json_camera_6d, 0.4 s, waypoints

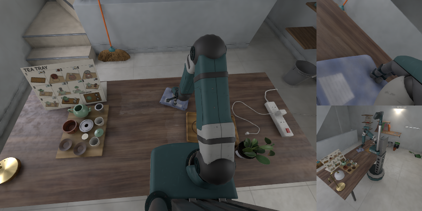R 117 -54 984, 0 50 87, -9 -86 50, 96, tips 18 -6 123, 21 107 124, 4 108 125. Base. Head 0 60. Camera 848, 0 -50 -87
{"arm": {"position": [0.117, -0.054, 0.984], "rotation": [-0.996, 0.075, -0.042, -0.086, -0.864, 0.497], "gripper": 0.096, "thumb": [0.018, -0.006, 0.123], "index": [0.021, 0.107, 0.124], "middle": [0.004, 0.108, 0.125]}, "base": [0.000, 0.000, 0.000], "head": [0.002, 1.047]}

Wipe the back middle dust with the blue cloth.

{"arm": {"position": [0.035, -0.026, 0.970], "rotation": [-0.965, 0.227, -0.134, -0.263, -0.816, 0.514], "gripper": 0.096, "thumb": [0.018, -0.006, 0.123], "index": [0.022, 0.104, 0.124], "middle": [0.004, 0.105, 0.126]}, "base": [0.000, 0.000, 0.000], "head": [0.002, 1.046]}
